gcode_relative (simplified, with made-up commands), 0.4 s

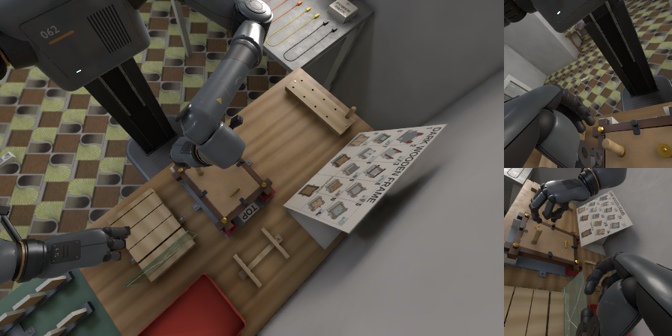R 542 -259 247, 1 1 -100, 49 87 1, 9, tips 17 28 108, 25 64 109, 6 44 75, -13 40 66. L 480 3 182, 2 -1 -100, 89 46 1, 33, tips 16 -22 124, 26 -72 124, 6 -72 124, -13 -41 67. Base. Camera 751 -66 805, -22 26 -94, 68 73 4

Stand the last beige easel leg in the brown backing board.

T1 G91 G1 X0.0 Y0.0 Z0.0 A0.0 B0.0 C0.0 S8.6
T2 G91 G1 X24.2 Y76.3 Z7.9 A-0.2 B0.2 C18.5 S43.7
T2 M100 (thumb) 0.0 1.2 0.0
T2 M100 (index) -0.1 -1.1 0.0
T2 M100 (middle) 0.0 -1.3 0.0
